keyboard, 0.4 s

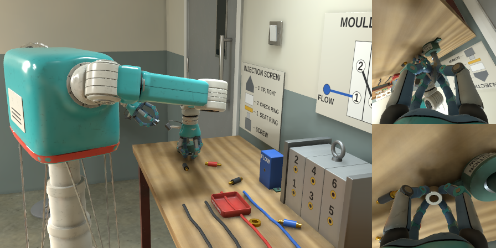R 17 499 1352, 0 100 0, 87 0 50, 29, tips 0 -21 122, 21 0 122, 0 21 122, -22 0 122. L -132 402 1489, 80 57 -20, 5 26 96, 15, tips 0 14 120, 14 0 120, 0 -14 121, -14 0 121. Base. Camera 520, 0 27 96, 100 0 0

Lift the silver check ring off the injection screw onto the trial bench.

R> z7 thumb 0 -4 1 index 4 0 1 middle 0 4 1 ring -4 0 1 L> x14
